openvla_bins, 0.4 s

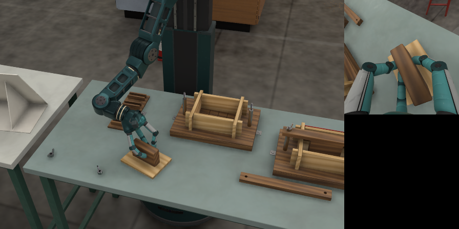R -82 128 1528, 52 84 16, -82 42 39, 27, tips 0 -16 148, 30 17 153, -13 8 147. Base. Camera 1133, -3 -77 -64

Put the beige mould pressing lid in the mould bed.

141 99 113 134 131 121 18 128 126 129 130 129 129 126 129 129 128 128 128
